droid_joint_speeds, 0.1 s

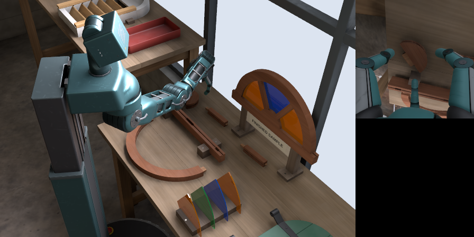R joints -53 58 44 35 -75 134, 388 540 76, -10 6 -99, 17 -98 -8, 101, tips 0 -58 153, 51 29 153, -51 29 153. Torso joints 572. Base. Camera 165 -1033 1329, 7 74 -67, 100 -10 -1

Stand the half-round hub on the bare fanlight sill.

[0.01, -0.03, -0.11, 0.05, 0.09, -0.06, 0.31, 0.000, 0.000, 0.000, 0.000, 0.000, 0.000, 0.000, 0.000, 0.000, 0.000, 0.000, 0.000, 0.00]
